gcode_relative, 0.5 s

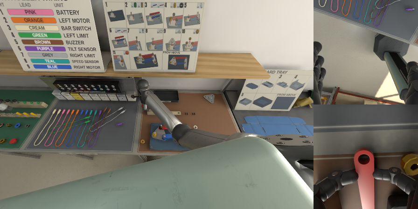R 585 -36 803, 2 -1 -100, 98 -20 2, 19, tips 0 -20 128, 23 94 136, 0 17 130, -23 94 137. L 361 428 1262, 0 0 -100, 0 -100 0, 126, tips 0 76 145, 23 -74 147, 0 -74 147, -23 -74 147. Base. Head -13 56. Camera 123 -14 1498, 54 -13 -83, -22 -97 0

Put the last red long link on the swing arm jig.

T1 G91 G1 X-0.3 Y0.3 Z4.9 A0.0 B0.0 C0.0 S4.2
